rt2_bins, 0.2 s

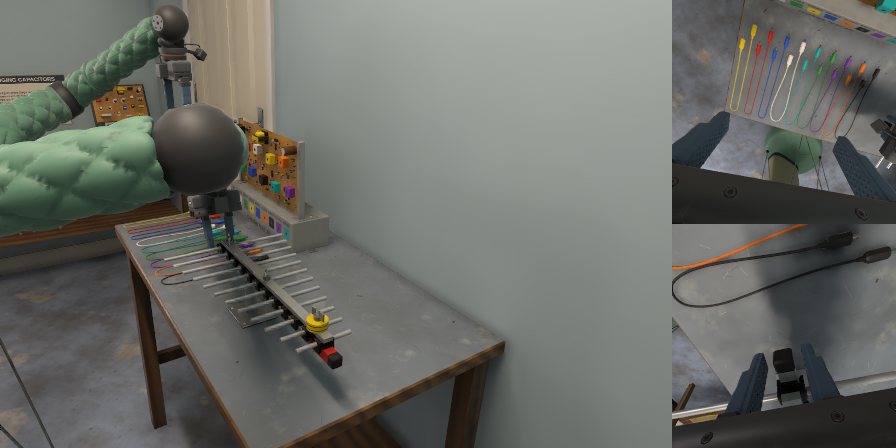R 600 229 99, 10 -23 -97, 92 40 0, 37. L 491 535 368, 0 0 -100, 47 -88 0, 110. Camera 674 -834 577, 17 91 -38, 98 -17 3

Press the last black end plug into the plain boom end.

0 120 136 149 128 128 128 86 128 128 128 128 128 128 0
